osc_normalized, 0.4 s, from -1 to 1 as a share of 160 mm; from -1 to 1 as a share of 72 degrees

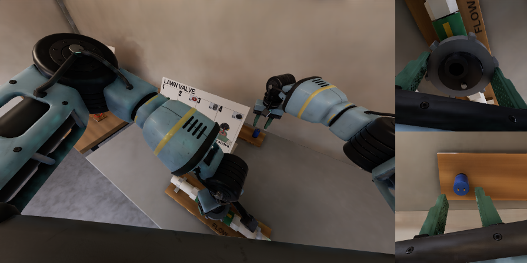R 656 -258 100, 0 0 -100, 30 95 -1, 40. L 294 -43 87, -1 0 -100, -48 88 1, 86. Base. Head 5 48. Camera 181 6 553, 67 6 -74, 9 -100 0

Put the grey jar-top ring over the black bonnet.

[0.000, 0.000, 0.000, 0.000, 0.000, 0.000, 0.27, 0.001, 0.000, -0.002, 0.002, 0.000, -0.644, -0.40, 0.000, 0.000, 0.000, 0.000, 0.000]
